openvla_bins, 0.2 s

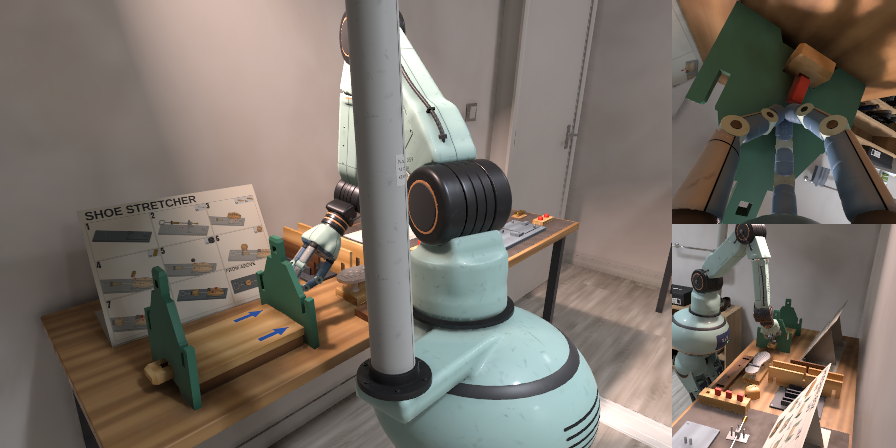R -91 134 939, -54 80 -26, 66 21 -72, 0, tips 0 -7 148, 7 4 148, -7 4 148. Base. Camera 510, -1 -95 -30

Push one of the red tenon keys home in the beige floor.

128 132 129 128 128 128 0 128 130 126 126 127 126 131 126 126 128 128 128
